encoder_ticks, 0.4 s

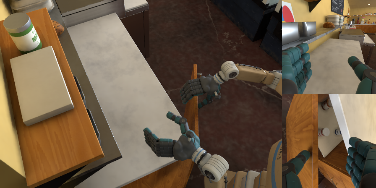R joints 14 55 118 69 -73 9, 552 -295 915, 54 42 -73, 73 19 65, 108, tips 0 -69 180, 43 65 184, 14 65 184, -14 65 184, -43 65 184. L joints 42 4 130 15 -81 93, 631 73 1198, 91 -39 -10, -40 -92 -1, 109, tips 0 69 180, 43 -66 184, 14 -66 184, -14 -66 184, -43 -66 184. Torso joints 433. Camera 496 554 2164, 23 -52 -82, -94 -35 -4
2210,2673,3387,2836,1223,2154,108,0,-69,180,43,65,184,14,65,184,-14,65,184,-43,65,184,2522,2091,3524,2216,1123,3102,109,0,69,180,43,-66,184,14,-66,184,-14,-66,184,-43,-66,184,433

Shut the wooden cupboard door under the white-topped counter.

2249,2562,3317,2767,1300,2060,107,0,-68,180,43,66,184,14,66,184,-14,66,184,-43,66,184,2521,2091,3525,2217,1123,3102,110,0,69,180,43,-67,184,14,-67,184,-14,-67,184,-43,-67,184,433
